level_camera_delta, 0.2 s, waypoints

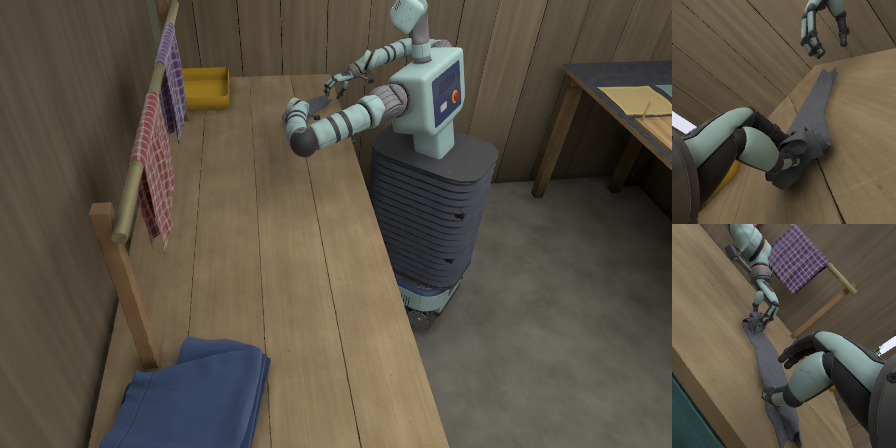R 25 1030 2005, -38 91 -17, -83 -42 -36, 40, tips 13 13 104, 18 66 105, 4 66 105. L -123 1060 1857, -7 92 39, 17 39 -90, 5, tips 13 -26 105, 18 -44 106, 3 -43 107. Base. Camera 1893, 2 66 75, 100 -4 0

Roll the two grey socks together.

R500500500500500500501t500499500i500500500m500500500 L500492502485502498495t506458477i497526485m502517490 B500500500
